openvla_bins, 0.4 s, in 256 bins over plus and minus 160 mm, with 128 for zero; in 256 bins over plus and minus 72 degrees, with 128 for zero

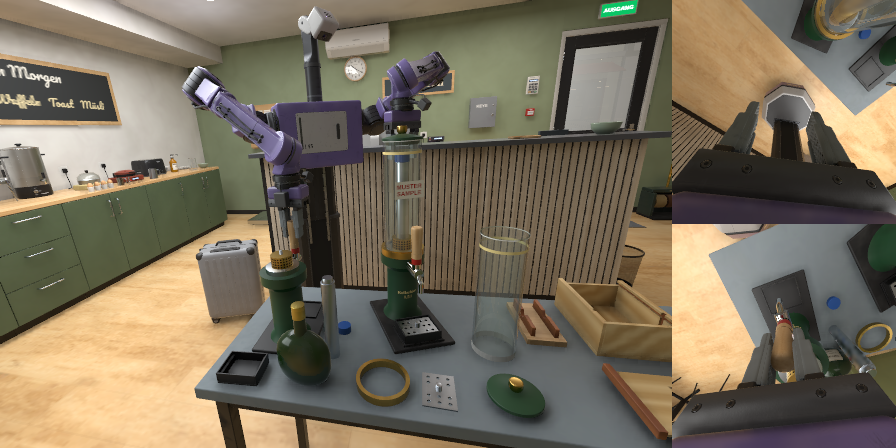R -113 21 799, 7 95 30, 94 4 -35, 24. L 196 -205 899, 6 96 29, -95 15 -29, 60. Base. Camera 498, -7 -95 -29

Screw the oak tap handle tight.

128 128 128 134 210 153 0 128 128 128 128 128 128 164 128 128 128
